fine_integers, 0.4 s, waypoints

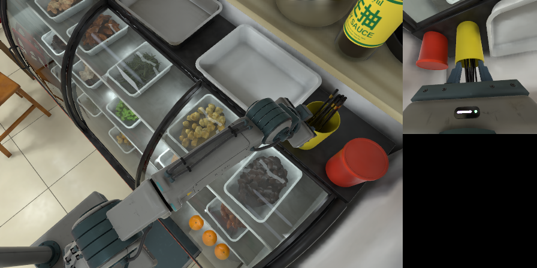R 717 -177 174, 66 -19 -73, 27 96 -1, 39. Camera 333 -207 790, 26 29 -92, 72 -70 -1
71663,-17684,17352,3174,23664,-1373,3897

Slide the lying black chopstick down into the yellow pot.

64036,-15522,19232,3164,23673,-1388,6963
